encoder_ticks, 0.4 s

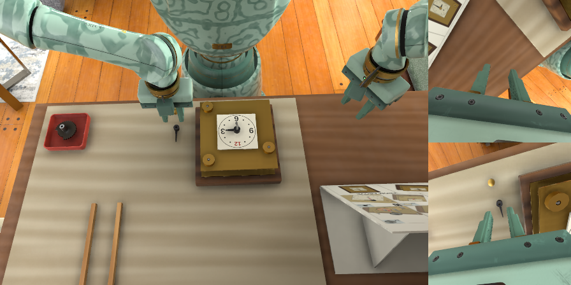R joints 123 34 -114 123 -110 84 -119, 436 -126 73, 0 0 -100, 1 100 0, 28. L joints 128 63 -110 122 -113 102 -35, 458 281 132, 1 -1 -100, -86 -51 0, 36. Torso joints 189. Base. Camera 818 -17 706, -44 -2 -90, 2 100 -3
3442,2439,755,3444,799,3005,692,28,3507,2764,800,3432,762,3210,1654,36,189,0,0,2048

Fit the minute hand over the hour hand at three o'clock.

3428,2436,746,3444,783,2994,705,28,3507,2764,800,3432,762,3210,1654,36,189,0,0,2048
